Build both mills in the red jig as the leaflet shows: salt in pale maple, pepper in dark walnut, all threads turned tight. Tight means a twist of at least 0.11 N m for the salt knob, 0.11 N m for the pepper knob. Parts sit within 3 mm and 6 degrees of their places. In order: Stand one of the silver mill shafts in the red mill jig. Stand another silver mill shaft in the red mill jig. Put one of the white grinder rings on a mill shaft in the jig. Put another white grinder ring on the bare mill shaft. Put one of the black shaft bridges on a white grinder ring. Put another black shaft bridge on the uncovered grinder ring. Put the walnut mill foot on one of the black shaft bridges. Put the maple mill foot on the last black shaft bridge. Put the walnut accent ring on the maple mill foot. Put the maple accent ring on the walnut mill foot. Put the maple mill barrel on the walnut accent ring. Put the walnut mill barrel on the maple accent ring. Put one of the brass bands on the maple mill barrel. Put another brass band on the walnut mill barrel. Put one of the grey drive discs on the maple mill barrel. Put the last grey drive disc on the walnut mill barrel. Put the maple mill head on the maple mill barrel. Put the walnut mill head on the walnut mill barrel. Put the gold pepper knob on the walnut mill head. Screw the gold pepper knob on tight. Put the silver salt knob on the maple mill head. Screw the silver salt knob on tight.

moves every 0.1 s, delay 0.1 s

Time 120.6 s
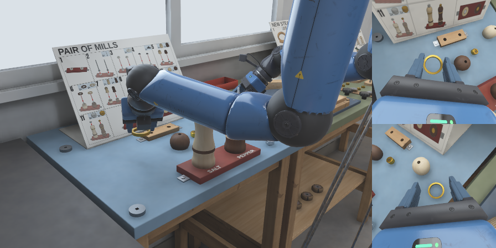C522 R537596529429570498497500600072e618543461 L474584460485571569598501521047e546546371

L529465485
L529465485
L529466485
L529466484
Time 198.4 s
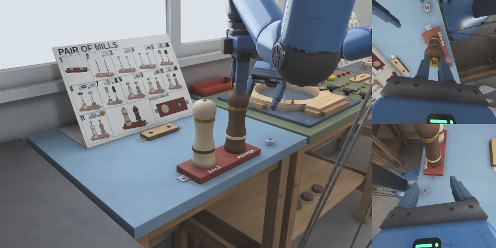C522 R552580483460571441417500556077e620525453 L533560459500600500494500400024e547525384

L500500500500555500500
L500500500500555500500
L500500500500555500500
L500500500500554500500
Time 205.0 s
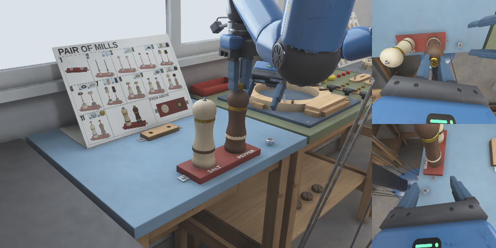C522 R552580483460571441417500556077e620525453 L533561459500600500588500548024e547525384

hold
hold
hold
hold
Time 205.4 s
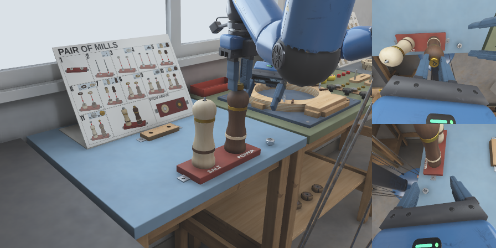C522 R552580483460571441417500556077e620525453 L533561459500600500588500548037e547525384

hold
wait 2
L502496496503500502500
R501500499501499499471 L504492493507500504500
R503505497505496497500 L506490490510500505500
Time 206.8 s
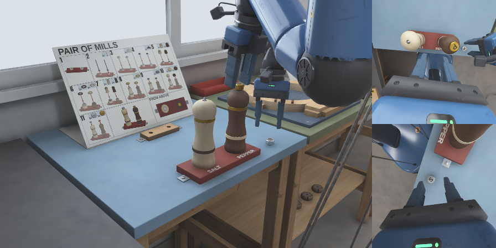C522 R560596477497599488402500521048e628526441 L527554441489598513576500565037e551526361

R505508497512493498500 L470504468498484499500
R502504498506497499500 L470506469498483498500
L470507470498482498500
R500500500500500500500 L470509471498483498500
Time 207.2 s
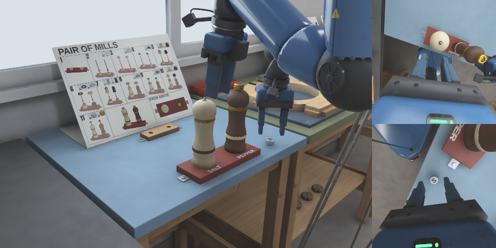C522 R561598476500600500401500514048e631526440 L514556427489599508557499582037e555525357

L470511472498483498500
R500500500 L470512473498483498500
L470514474498483498500
L471516476499483498500
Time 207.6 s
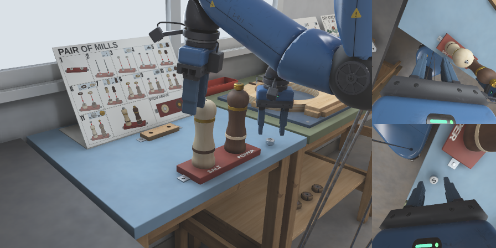C522 R561598476500600500401500514048e631526440 L501561416492600504534499594037e559525359

L471518477499482498500
L470520479499483498500
L470521481499483498500
L470522481499483498500
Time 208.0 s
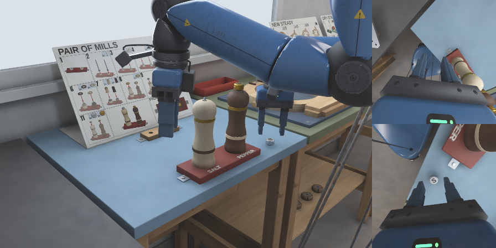C522 R561598476500600500401500514048e631526440 L488570406496600501508499600037e557526363

L471522481499483498500
L473521482499484498500
L474519484500485499500
L480515487500488499500
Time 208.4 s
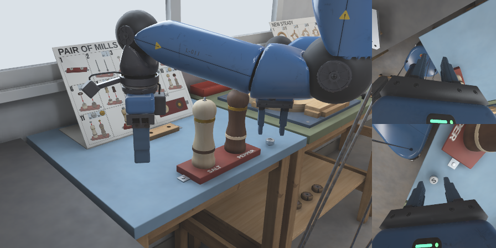C522 R561598476500600500401500514048e631526440 L476579399499600500484500599037e550526368

L486510491500492499500
L493505496
L498501499
hold
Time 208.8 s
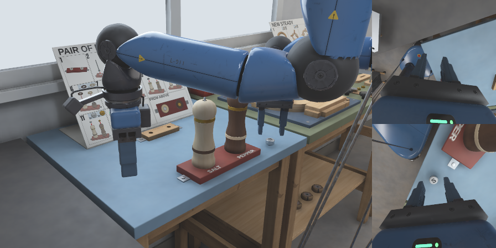C522 R561598476500600500401500514048e631526440 L472582396500600500477500597037e547526369

hold
R500509500
R500519500
R500519500
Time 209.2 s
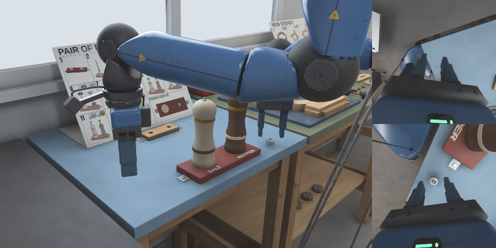C522 R561603476500600500401500514048e630526440 L472582396500600500477500597037e547526369

R500514500500500500466
R500508500
hold
R500500500
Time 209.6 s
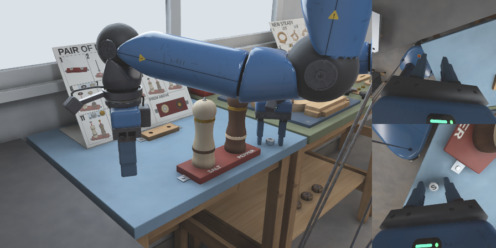C522 R561607476500600500401500514037e629526441 L472582396500600500477500597037e547526369

hold
hold
R500496499501498500500
R501491497501495500500
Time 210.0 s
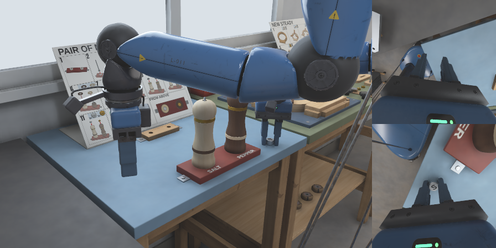C522 R561606476500600500401500513024e629526440 L472582396500600500477500597037e547526369

R501485492502488500500
R500481488504480500500
R499476482505471501500
R497472476506463501500
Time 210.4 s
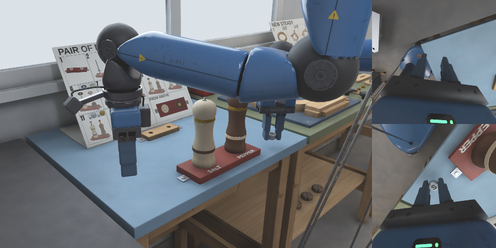C522 R561598470499600506401500483024e635526438 L472582396500600500477500597037e547526369

R494468472506457502500
R491466468505454502500
R487466467503454503500
R483465467501454503500
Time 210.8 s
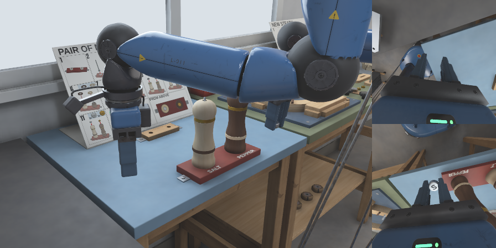C522 R557583457489599510434500425024e642525438 L472582396500600500477500597037e547526369

R479465469501453502500
R474467471501453502500
R468469474500452503500
R464471477499451503500
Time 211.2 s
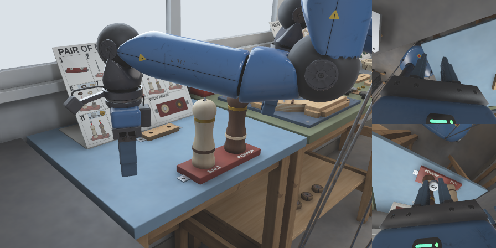C522 R546569444481598501500501400024e635526440 L472582396500600500477500597037e547526369

R460475482499451502500
R458479487499451501500
R458483492501451499500
R458488496504452496500
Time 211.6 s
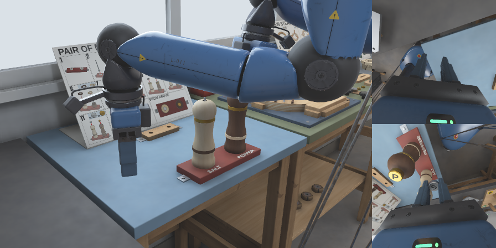C522 R528559438485598487568500427024e613525441 L472582396500600500477500597037e547526369

R462493499508456495500
R467496501510461495500
R476499502511470497500
R484500502509480498500
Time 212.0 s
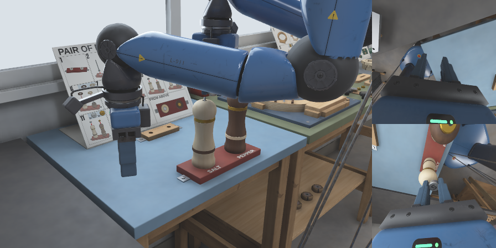C522 R513558439499600495597500477024e591518441 L472582396500600500477500597037e547526369

R492500501505490500500
R498499501
R501500501500499500500
hold
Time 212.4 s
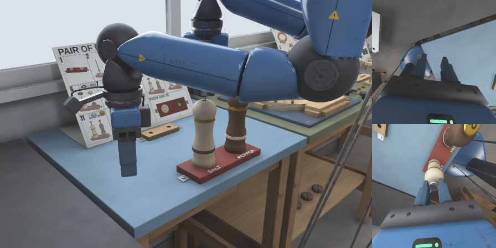C522 R511558439500600500599500486024e589517440 L472582396500600500477500597037e547526369

hold
R499501499
R499504499
R500505500
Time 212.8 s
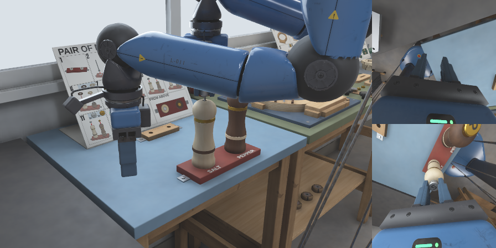C522 R511559439500600500599500486024e589517440 L472582396500600500477500597037e547526369

R501504500
hold
R500501500
hold
hold
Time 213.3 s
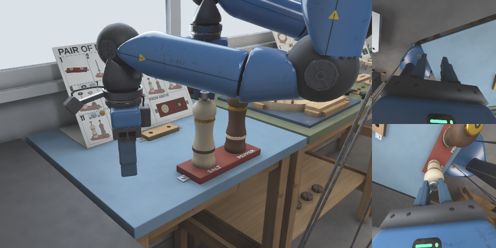C522 R511560439500600500599500486024e589517440 L472582396500600500477500597037e547526369

R500500500500522500500
R500500500500544500500
R500500500500551500500
R500500500500551500500
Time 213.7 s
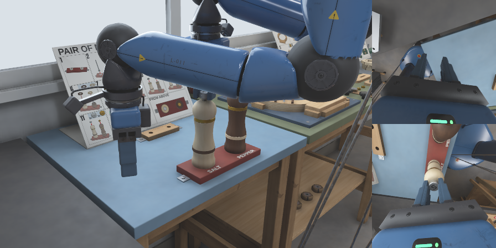C522 R511560439500600500579500438024e589517440 L472582396500600500477500597037e547526369

R500500500500551500500
R500500500500552500500
R500500500500552500500
R500500500500551500500
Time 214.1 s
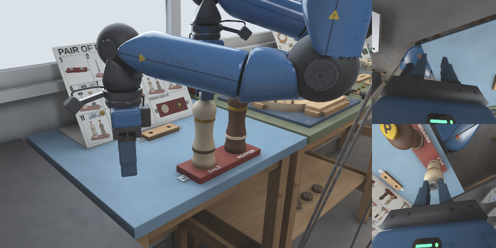C522 R511560439500600500512500401024e589517440 L472582396500600500477500597037e547526369

R500500500500551500500
R500500499500552500500
R500500499500552500500
R500500500500551500500
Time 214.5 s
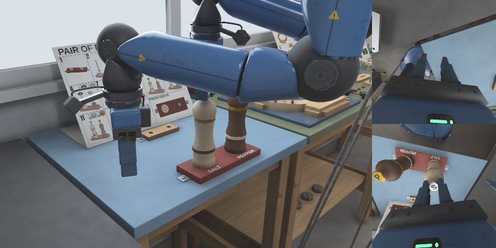C522 R511560439500600500438501421024e589517440 L472582396500600500477500597037e547526369

R500500500500551501500
R500500500500552501500
R500500500500552500500
R500500500500551500500
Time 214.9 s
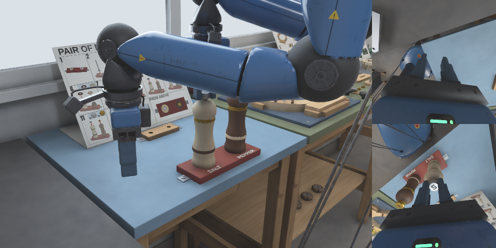C522 R511560439500600500401501488024e589517440 L472582396500600500477500597037e547526369

R500500500500551501500
R500500500500552501500
R500500500500552501500
R500500500500552501500
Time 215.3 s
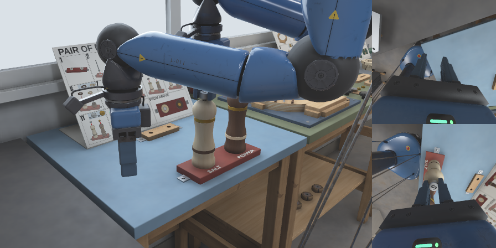C522 R511560439500600500421500561024e589517440 L472582396500600500477500597037e547526369

R500500500500552500500
R500501500500548500513
R500501500500531500500
R500501500500513500500
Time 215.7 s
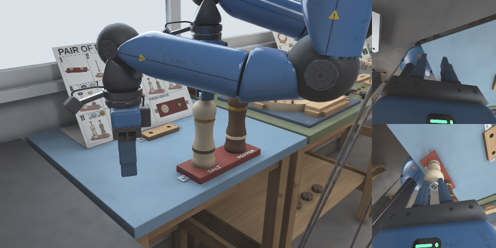C522 R511560439500600500475500597024e589517440 L472582396500600500477500597037e547526369

R500501500500504500500
hold
hold
hold
hold
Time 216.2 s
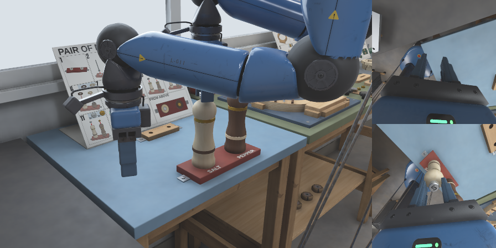C522 R511560439500600500478500598037e589517440 L472582396500600500477500597037e547526369

hold
R500499500500477500500
R500499500500454500500
R500500500500446500500
R500500500500445500500
